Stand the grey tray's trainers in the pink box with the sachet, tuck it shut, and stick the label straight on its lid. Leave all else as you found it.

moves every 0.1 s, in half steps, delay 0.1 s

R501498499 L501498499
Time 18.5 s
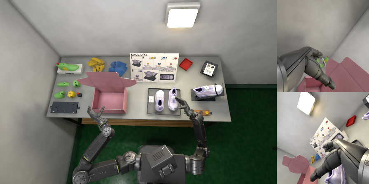C568 R553794346402488519517514598081t513490603i518589604m503589605r489590602l476588586e606844258 L410752328497523597600508501080t513510603i518411604m503411605r489410602l476412586e396754223

R501496499 L501496499
R501490499e500492500 L501490499e500492500
R500482497e500482500 L501480496e500480500
R500470497e500470497 L501468496e500468500
R501458496e500458497 L501458496e500458500
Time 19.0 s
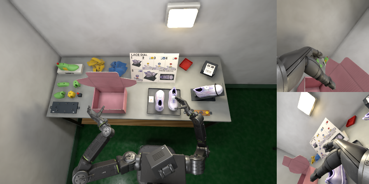C568 R553792346402488519517514598081t513490603i518589604m503589605r489590602l476588586e606843259 L410751328497523597600508501080t513510603i518411604m503411605r489410602l476412586e396753223

R503448497e500450500 L501448499e499450501
R501438499e501444504 L501438499e500446503
R501432499e501442507 L501432499e500444503
R501434499e501442507 L503432497e500444503
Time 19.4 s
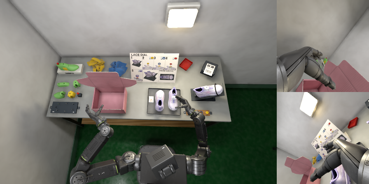C568 R553784346402488519517514598081t513490603i518589604m503589605r489590602l476588586e606836259 L410743328497523597600508501080t513510603i518411604m503411605r489410602l476412586e396745223

R501440499e500444503 L501438496e500446500
R501442499e500446500 L501442496e500446500
R500444497e500446500 L500444497e500446500
R500446497e500446500 L501446499e500446500
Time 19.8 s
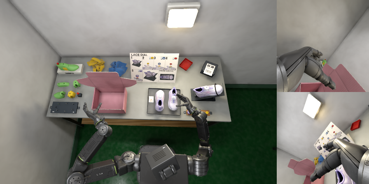C568 R553774346402488519517514598081t513490603i518589604m503589605r489590602l476588586e606826260 L410733328497524597600507501080t513510603i518411604m503411605r489410602l476412586e396736223

R500448497e500448497 L501448499e500446500
R503446497e500446500 L501446499e500446500
R503446497e499446499 L503446497e500446500
R503444497e500446500 L501442496e500446500
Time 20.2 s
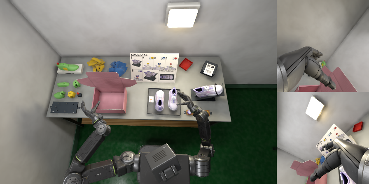C568 R553765346402488519517514598081t513490603i518589604m503589605r489590602l476588586e606817260 L410724328497523597600507501080t513510603i518411604m503411605r489410602l476412586e396727223

R501446499e500446500 L501444496e500446500
R501448499e500446500 L500446497e500448500
R501446499e500446500 L501446499e499448501
R500446497e499446499 L501446499e499446501
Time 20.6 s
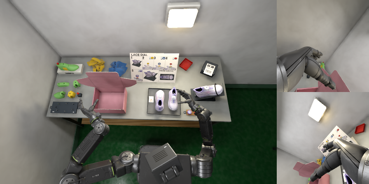C568 R553756346402488519517514598081t513490603i518589604m503589605r489590602l476588586e606808260 L410715328497523597600507501080t513510603i518411604m503411605r489410602l476412586e396718223

R500442497e500444500 L503442497e499444501
R501442496e500444500 L503442497e500444500
R503446497e500446500 L501444496e500446500
R503444497e500446500 L501444496e500446500
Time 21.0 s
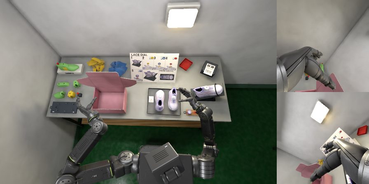C568 R553747346402488519517514598081t513490603i518589604m503589605r489590602l476588586e606799260 L410706328497523597600507501080t513510603i518411604m503411605r489410602l476412586e396709223

R501444499e500446500 L500444497e500446500
R501444499e500444500 L501444499e499444501
R500444497e500444500 L501444499e499444501
R500444497e500444500 L503444497e499444501
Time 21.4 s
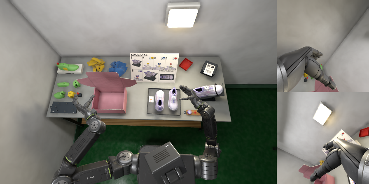C568 R553738346402488519517514598081t513490603i518589604m503589605r489590602l476588586e606790260 L410697328497523597600508501080t513510603i518411604m503411605r489410602l476412586e396700223

R501444496e499446499 L503444497e500444500
R503450497e499448496 L501448496e500446500
R503458497e497450491 L501456496e500448500
R501468499e499462493 L501468496e500460500
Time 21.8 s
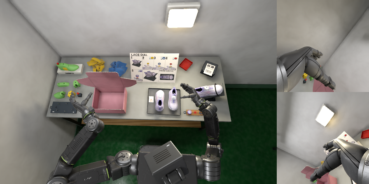C568 R553729346402488519517514598081t513490603i518589604m503589605r489590602l476588586e606781259 L410688328497523597600508501080t513510603i518411604m503411605r489410602l476412586e396690223

R501480499e499476496 L503480497e500474500
hold
L501494499
hold
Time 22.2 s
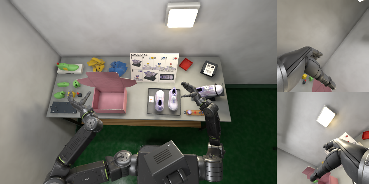C568 R553725346402488519517514598081t513490603i518589604m503589605r489590602l476588586e606776258 L410684328497523597600507501080t513510603i518411604m503411605r489410602l476412586e396685223

hold
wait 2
L503500497
L507506501497502497500
L514520509492506491500
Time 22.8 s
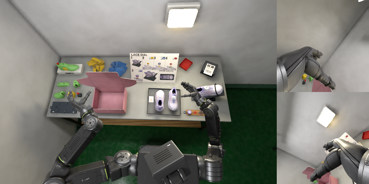C568 R553725346402488519517514598081t513490603i518589604m503589605r489590602l476588586e606776258 L410684328497523597600508501080t513510603i518411604m503411605r489410602l476412586e396685223

L525538514486512483500e496502516
L537558520478516474500e494500523
L551578523472522466500e495500530
L568596523464526457500e493502538
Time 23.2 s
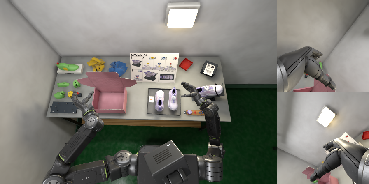C568 R553725346402488519517514598081t513490603i518589604m503589605r489590602l476588586e606776259 L413690330504530595600499496080t513510603i518411604m503410605r489410602l476412586e396685225

L585610521458530446500e491506545
L603618514453532437500e488510551
L622624501447534426500e489516558
L637620486443534416500e489522558
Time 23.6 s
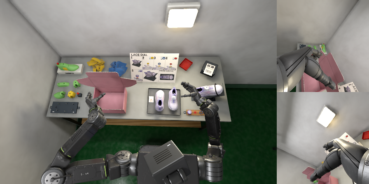C568 R553725346402488519517514598081t513490603i518589604m503589605r489590602l476588586e606776259 L427708334529545584594469484080t513510603i518411604m503410605r489410602l476412586e394686232

L650610471439532406500e488532559
R501498496 L660590458435526396500e488538559
L665566448432520388500e488550559
L659536445429512379500e491556554
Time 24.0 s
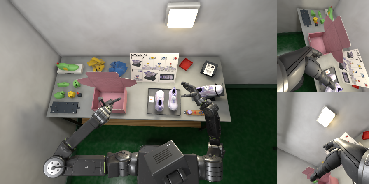C568 R553725346402488519517514598081t513490603i518589604m503589605r489590602l476588586e606776259 L452727331566544560562423488080t513510603i518411604m503410605r490410602l476412586e392691242

L646506449425502372500e492564547
L626480463421490370500e494576542
L598460483417478369500e495584532
L565448509412468370500e497590523
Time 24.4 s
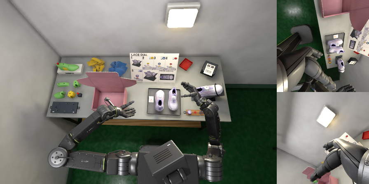C568 R553725346402488519517514598081t513490603i518589604m503589605r489590602l476588586e606776258 L478730322588510547497403526080t513510603i518411604m503410605r490410602l476412586e391700251

Re501502501 L528444537407456370500e500596508
L491442568402444372500e503602497
L451450590395432373500e507606482
L415474599388426377500e512608469
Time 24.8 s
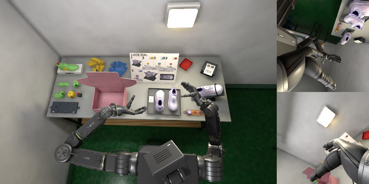C568 R553725346402488519517514598081t513490603i518589604m503589605r489590602l476588586e606776258 L485720327569479569430455556080t513510603i518411604m503410605r490410602l476412586e390714253

L391512592380428383500e516606456
L380552575375436390500e522602448
L383586550375444395500e525592439
L394608520378452401500e528582434
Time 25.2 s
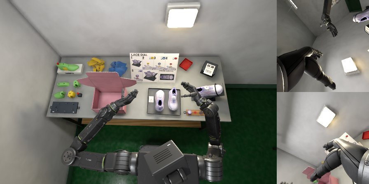C568 R553725346402488519517514598081t513490603i518589604m503589605r489590602l476588586e606776258 L468720344526506596412542521080t513510603i518411604m503410605r490410602l476412586e392731247

L412620491384462407500e531572428
L434620467391472414500e533564428
L454612447399482420500e533554428
L468596436409488424500e533544431
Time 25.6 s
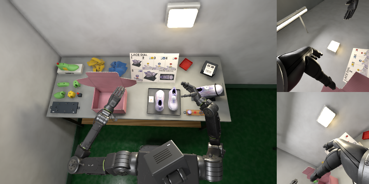C568 R553725346402488519517514598081t513490603i518589604m503589605r489590602l476588586e606776258 L452740345521556580448576460080t513510603i518411604m503410605r490410602l476412586e397742236

L481578429420492430500e530534437
L489560429431496438500e528526442
L497544433443500447500e523518449
L499530442454502456500
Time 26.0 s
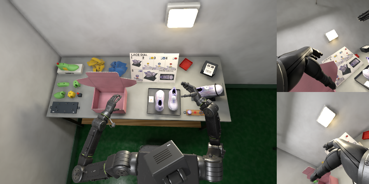C568 R553725346402488519517514598081t513490603i518589604m503589605r489590602l476588586e606776258 L449755334546574549482562424080t513510603i518411604m503410605r490410602l476412586e402749225

L502520451464502463500
L502512462473502473500
L502506473483502483500
hold
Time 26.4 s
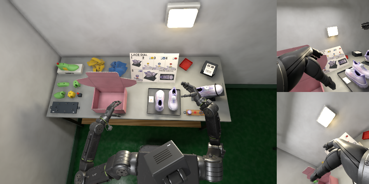C568 R553725346402488519517514598081t513490603i518589604m503589605r489590602l476588586e606776259 L449760325563571531493545411080t513510603i518411604m503410605r490410602l476412586e405750219

L501500493497500497500
hold
L501498499
hold
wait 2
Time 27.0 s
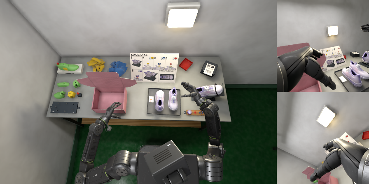C568 R553725346402488519517514598081t513490603i518589604m503589605r489590602l476588586e606776259 L449760323566570529495542410080t513510603i518411604m503410605r490410602l476412586e405751218

hold
L501498496
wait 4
B500503500
B501510500
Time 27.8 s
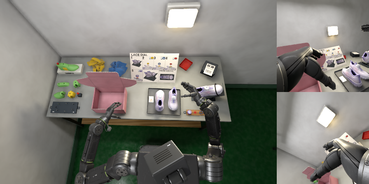C568 R553725346402488519517514598081t513490603i518589604m503589605r489590602l476588586e606776258 L449760323566570529495542410080t513510603i518411604m503410605r490410602l476412586e406751217

B502518500
L493500499 B503526501
B504533501
B505540501
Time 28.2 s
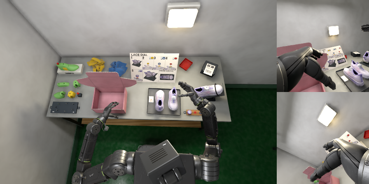C568 R547725347402488519517514598081t513490603i518589604m503589605r489590602l476588586e599776260 L443760324566570529495542410080t513510603i518411604m503410605r490410602l476412586e398751219

B506545501
B506550501
B506555501
B507558501
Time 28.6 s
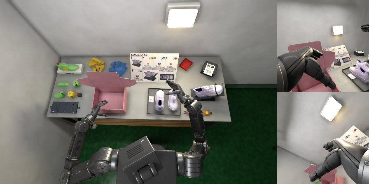C568 R526725351402488518517514598081t513490603i518589604m503589605r489590602l476588586e580776263 L423760327566570529495542409080t513510603i518411604m503410605r490410602l476412586e379750222

B507561502
B507562502
B507563501
B508562501
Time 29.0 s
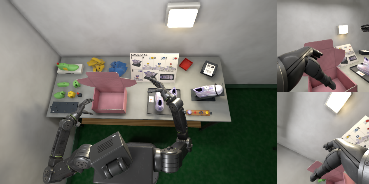C568 R499725355402488518516514598081t513490603i518589604m503589605r489590602l476588586e553776268 L395760331566570529496542409080t513510603i518411604m503410605r490410602l476412586e353750225

B507561501
B507558501
B506555501
B506551502
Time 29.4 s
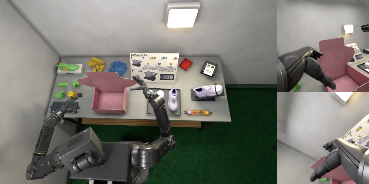C568 R471725360402488518516514598081t513490603i518589604m503589605r489590602l476588586e526776273 L368760335566570529496542409080t513510603i518411604m503410605r490410602l476412586e326750229

B506546501
B505540501
B504533501
B503526501
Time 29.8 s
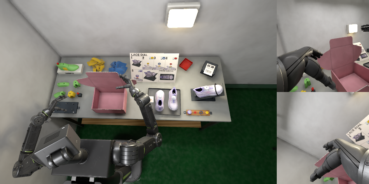C568 R450725363402488517515514598081t513490603i518589604m503589605r489590602l476588586e506776276 L347760338566569530496542409080t513510603i518411604m503410605r490410602l476412586e306750232

B502519500
B501511500
hold
hold
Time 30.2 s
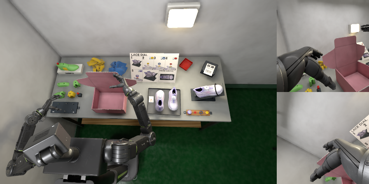C568 R441725364402488517515514598081t513490603i518589604m503589605r489590602l476588586e497776277 L338760340566569530496542409080t513510603i518411604m503410605r490410602l476412586e297750233

R518518499492504494500t500501500i500499500m500499500r500499500l500499500
R530540502483506486500t500504501i500495501m500495500r500495500l500497502
R548572503471512476500
R566598505459516467500t500507502m500499500
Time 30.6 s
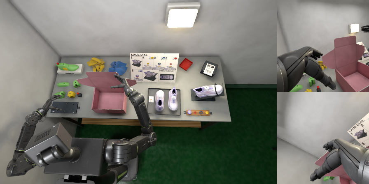C568 R444728365402492519517517597081t513491604i518587605m503588605r489588602l476587586e498775277 L339760340565570530496542409080t513510603i518411604m503410605r490410602l476412586e297750233

R582614507451520461500t500502500m500498500
R589620508448520458500t500501500m500499500
R589622508450520457500l500499500
R589620508451520456500t500499500
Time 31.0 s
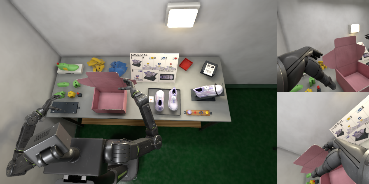C568 R456746366405517527532536588076t513496605i518584605m503585605r489585602l476585588e507771272 L339760339565570530496542409080t513510603i518411604m503410605r490410602l476412586e297751233

R588620507452520454500e552454499
R589618505455520451500e557444506
R590618504458520451500e559436512
R592616502460520450500e554432520
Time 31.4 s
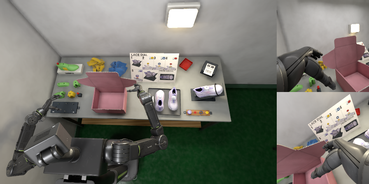C568 R471768368417548528551548571077t513494605i518584605m503584605r489585602l476584588e516764271 L339760340565570530496542409080t513510603i518411604m503410605r490410602l476412586e297750233

R595612500465522450500e537448520
R596606495472522449500e511480514
R599602490479524447500e496504504
R599598484485526448500e492514494
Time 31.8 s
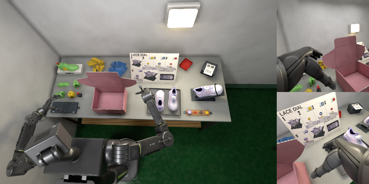C568 R487788369437574524572543554077t513495605i518584605m503584605r489585602l476584587e522755273 L339760340565570530496542409080t513510603i518411604m503410605r490410602l476412586e297751233

R602586473498532449500
R601572463510536453500
R598550452526542461500
R590528443539546471500
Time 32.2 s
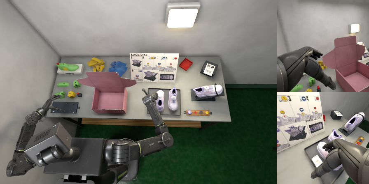C568 R505803365465589530589522539077t513495605i518584605m503584605r489585602l476584587e522757270 L339760340565570530496542409080t513510603i518411604m503410605r490410602l476412586e297751233

R580506439548548481500
R569492439551548489500
R554488447545542495500e492510429
R539488459537532498500e491510448
